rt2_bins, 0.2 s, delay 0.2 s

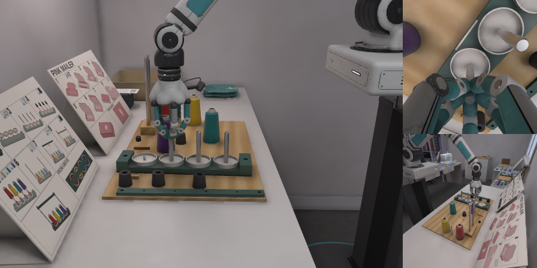R 634 96 116, 0 -1 -100, 35 94 -1, 8, tips 0 -12 146, 12 -4 146, 7 9 147, -7 9 147, -11 -3 147. Base. Camera 562 1058 471, -1 -94 -35, -100 1 1

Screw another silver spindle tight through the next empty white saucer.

0 128 127 127 128 126 49 255 128 128 128 128 128 128 128 128 128 128 128 128 128 128 128 128 128 128
